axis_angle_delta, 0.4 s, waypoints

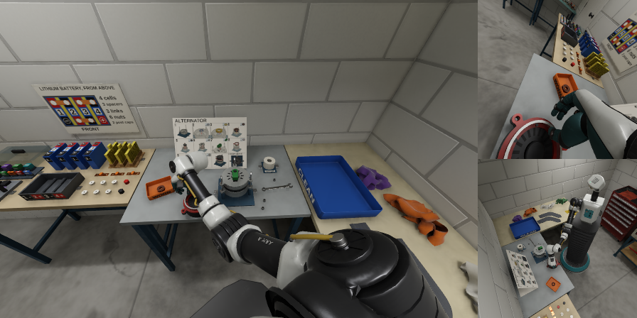R 607 -150 91, -6 -4 -100, 81 59 -7, 20, tips 15 29 124, 24 64 125, 6 64 125, -10 40 66, -22 40 60. Base. Head -37 41. Camera 60 -53 733, 60 -45 -66, -60 -80 0

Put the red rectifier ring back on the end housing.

position: 0.1 0.0 -3.0; rotation: -0.24 -0.94 -0.25 0.3; gripper: 2.0; thumb: 0.0 0.0 0.0; index: 0.0 0.0 0.0; middle: 0.0 0.0 0.0; ring: 0.0 0.0 0.0; little: 0.0 0.0 0.0
base: 0.0 0.0 0.0
